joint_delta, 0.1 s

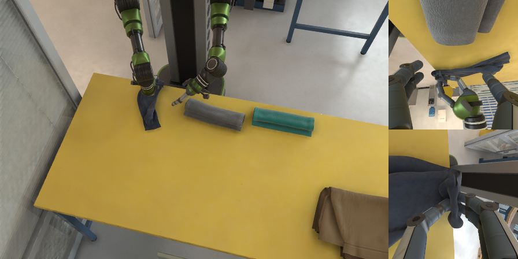R joints -27 6 73 0 -80 -157, 351 -41 836, -65 -4 -76, -75 -5 65, 5, tips 0 -11 146, 12 12 148, -12 11 148. L joints 9 -15 93 60 -53 144, 408 108 876, -3 -62 -78, 97 -21 13, 106, tips 0 62 145, 12 -61 147, -12 -61 147. Torso joints 778. Base. Camera 1323 444 2328, -45 -14 -88, -24 97 -3

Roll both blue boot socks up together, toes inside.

R492479534485517506495t500512495i500488496m500489495 L500500500500500500501t500501500i500500500m500500500 B500500500
